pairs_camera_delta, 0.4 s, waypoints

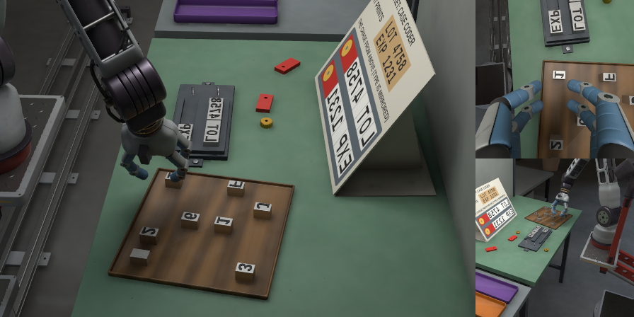R -138 12 1378, 7 47 88, 99 7 -12, 39, tips 18 -27 147, 18 28 146, -18 28 147, -18 -28 147. Camera 927, -1 -80 -60

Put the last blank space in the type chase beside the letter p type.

position x=-16 y=+62 z=-80 rotation rx=-0.3 ry=+2.1 rz=+1.7 grip=+1 thumb thumb_x=+0 thumb_y=+0 thumb_z=+0 index index_x=+0 index_y=-1 index_z=+0 middle middle_x=+0 middle_y=+0 middle_z=+0 ring ring_x=+0 ring_y=+0 ring_z=+0
